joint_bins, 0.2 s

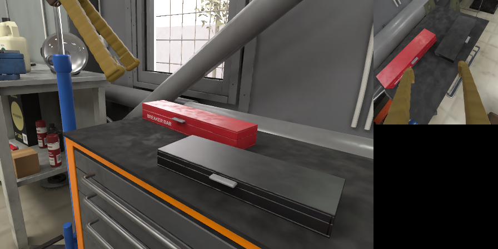R joints 3 23 98 -38 38 -107, 966 -175 1066, 42 -40 -81, -75 -66 -6, 140. Camera 628 -660 1106, 73 62 -29, 66 -75 4

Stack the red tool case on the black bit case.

124 142 106 132 146 150 255
